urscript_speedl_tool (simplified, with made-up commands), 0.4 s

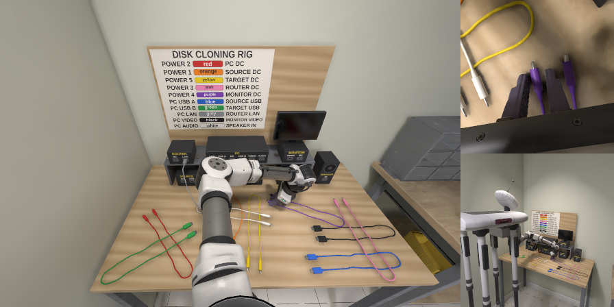R 195 661 492, -37 91 17, 40 0 91, 23. Base. Camera 676, 0 61 79, 100 0 0

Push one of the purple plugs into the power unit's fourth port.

speedl(in_tool([0.000, 0.000, 0.000, 0.00, -0.02, -0.01]), a=5)
rq_move(255)
set_base([0.000, 0.000, 0.000])
